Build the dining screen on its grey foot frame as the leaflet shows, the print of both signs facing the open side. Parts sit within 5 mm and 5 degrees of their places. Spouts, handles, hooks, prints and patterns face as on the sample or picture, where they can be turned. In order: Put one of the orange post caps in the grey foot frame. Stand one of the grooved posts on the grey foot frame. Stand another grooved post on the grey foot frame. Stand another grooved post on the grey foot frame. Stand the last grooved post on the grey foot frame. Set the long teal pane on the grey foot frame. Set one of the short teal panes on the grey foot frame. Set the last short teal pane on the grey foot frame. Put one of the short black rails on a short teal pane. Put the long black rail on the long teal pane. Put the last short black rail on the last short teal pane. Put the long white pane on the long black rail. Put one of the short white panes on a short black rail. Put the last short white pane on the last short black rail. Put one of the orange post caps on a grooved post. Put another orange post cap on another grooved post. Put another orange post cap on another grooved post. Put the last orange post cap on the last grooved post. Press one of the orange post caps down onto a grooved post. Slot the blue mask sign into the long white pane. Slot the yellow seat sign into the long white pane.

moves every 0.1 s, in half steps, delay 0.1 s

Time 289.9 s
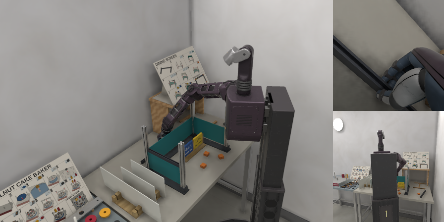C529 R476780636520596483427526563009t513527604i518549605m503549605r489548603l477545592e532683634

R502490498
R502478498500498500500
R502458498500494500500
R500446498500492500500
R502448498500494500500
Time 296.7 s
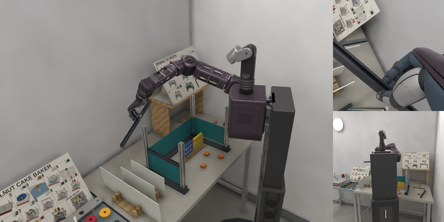C529 R450681565512599498404512526009t512527604i517548605m504549605r489547603l477545592e522628603

B479485424
B479485426
R502498496 B480486430
B481487436
B484489446
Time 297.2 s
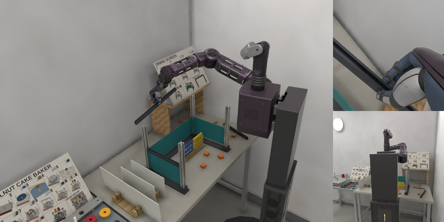C529 R473681602510599495413512548009t512527604i517548605m504549605r489547603l477545592e555628623

B488491458
B493494472
B497497487
hold
hold
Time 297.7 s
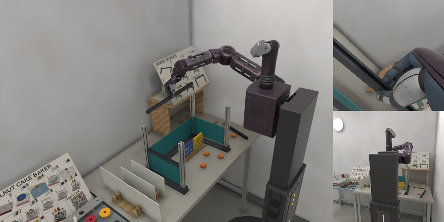C529 R494681623509599493422511561009t512527604i517548605m504549605r489547603l477545592e573628629

hold
hold
hold
hold
hold
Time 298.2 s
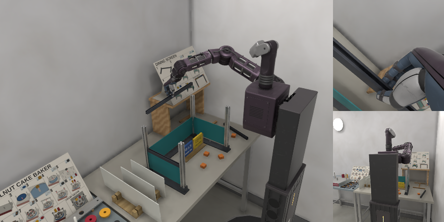C529 R493681623510599493422512561009t512527604i517548605m504549605r489547603l477545592e573628629

hold
hold
hold
R500508494
R497522492
R495544490
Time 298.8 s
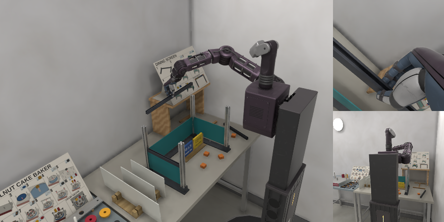C529 R493681623510599493422512561009t512527604i517548605m504549605r489547603l477545592e573628629

R495554492
R498550494
R500536496
R502520496
R502506498
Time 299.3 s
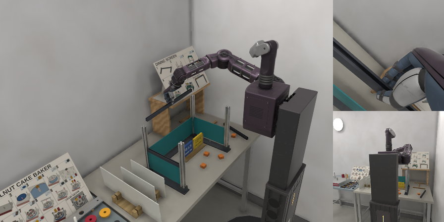C529 R492693621510599493422512561009t512527604i517548605m504549605r489547603l477545592e571634630

hold
hold
hold
R502500500500502496500
R500504502500504494500
R498518498500502494500
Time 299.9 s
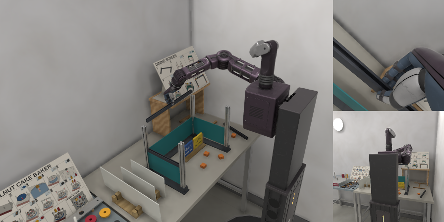C529 R492694622511599493423513562009t512527604i517548605m504549605r489547603l477545592e570635630

R493530490502500496500
R491528485
R489518481e485508483
R491522485e487510487
R497532492e492514495
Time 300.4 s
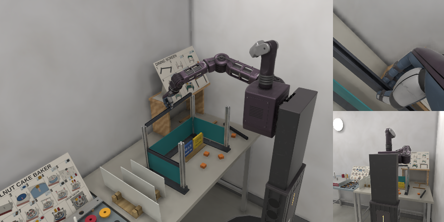C529 R490700620514599493423515562009t512527604i517548605m504549605r489547603l477545592e567638627

R504546500498500502500e496522506
R506556506
R505568508494500498500
R500574506491500493500
R498576504489502489500
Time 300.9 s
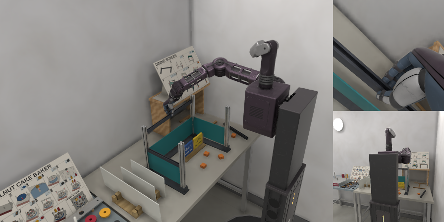C529 R490713621514599491423517562009t512527604i517548605m504549605r489547603l477545592e566644628

R496578502489502489500
R494578500489500489500
R494574502491500489500e486586479
R496558500491500491500e488574479
R500542502493500492500e493556483
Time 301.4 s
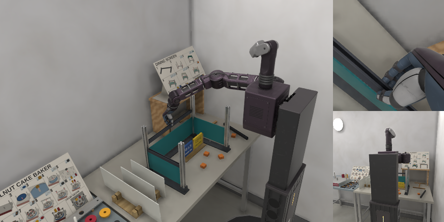C529 R489732622524595482426530560009t512527604i517548605m504549605r489547603l477545592e562661625

R500520500
hold
hold
hold
R500500498502500500500
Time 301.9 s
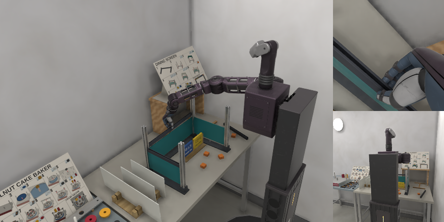C529 R489736622526594479427533559009t512527604i517548605m504549605r489547603l477545592e561669623

R500504498
R500506498502500498500
R502504498e500514496
R504502496502500500500e502514502
R504500494e506512506
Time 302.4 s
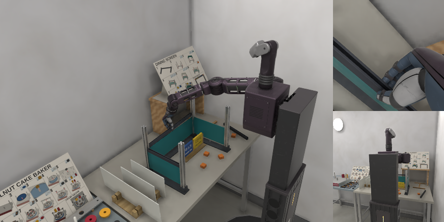C529 R489737622527594480427533560009t512527604i517548605m504549605r489547603l477545592e560670621

R506500494
R506498494i500488495m499498498r501498499
R508500493504500502500e507508510
R506500494509500509500e518514521
R506502494513500517500
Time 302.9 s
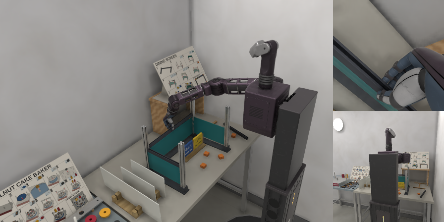C529 R490737621526595482427532560009t512527604i517548605m503549605r490548603l477545592e562672623

R506500496516500521500
R506502496513500517500
R504506496507500514500
R502510498501500508500t500516494m500499500r500499500
R502512498498500506500
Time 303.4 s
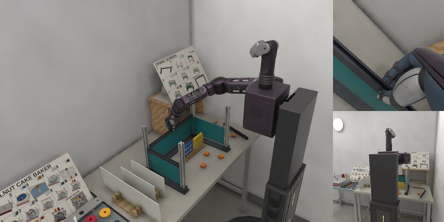C529 R491739621512599492423515563009t512527604i517548605m503549605r490548603l477545592e566673629

R502510498
R502504498498500502500
Rt501515495m501498499r500497499
hold
R500500498
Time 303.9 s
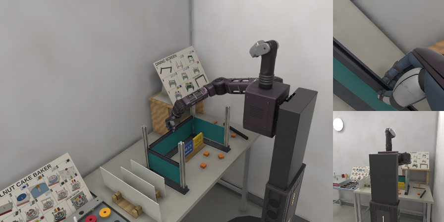C529 R491740621510599490423514562009t512527604i517548605m503549605r489548603l477545592e567675630

hold
hold
Rt500513496i500490496
Rt500505499i500496499m500499500r500499500
Rt500499500i500501500m500501500r500501500l500501500
Rt500497500i500503500m500503500r500503500l500503500
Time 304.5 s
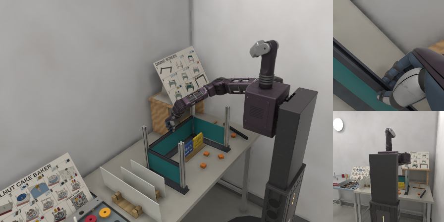C529 R491740621510599490423514562010t512526605i517549605m503549605r489548603l477545592e567675630

Rt500496500i500505500m500506500r500506500l500505500
Rt501494500i500509500m500507500r500510499l500510500
Rt501496500i501507500r500507499
Rt501499500i501504500r500505500l500507500
Rl500505500
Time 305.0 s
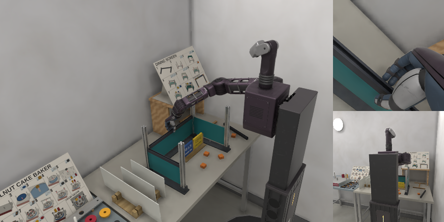C529 R491740621510599490423514562024t512520605i517558605m503557605r489557602l477556592e567675630

hold
hold
R502486498t500499500m500501500l499501500
R504470498
R518448505500496500500
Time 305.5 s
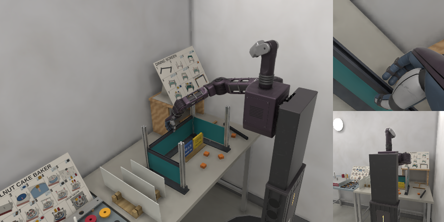C529 R491739621510599490423514562024t513521605i518558605m503558605r489559603l477560592e567675630

R539438511498490500500
R570448525496480500500
R597466535496474500500e593470585
R611482542496470498500e605474582
R613488542494470498500
